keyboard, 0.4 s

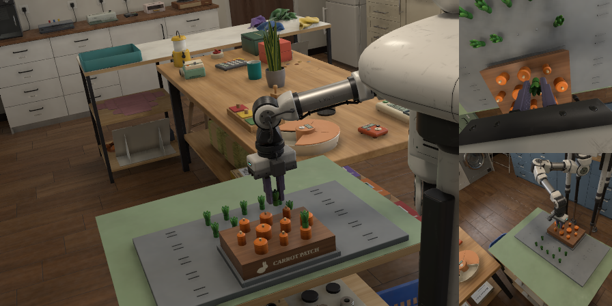R 37 637 1176, 0 100 1, 94 -1 34, 20. Base. Camera 784, -5 39 92, 99 12 0

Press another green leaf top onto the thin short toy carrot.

> d7 f3 s81 x6
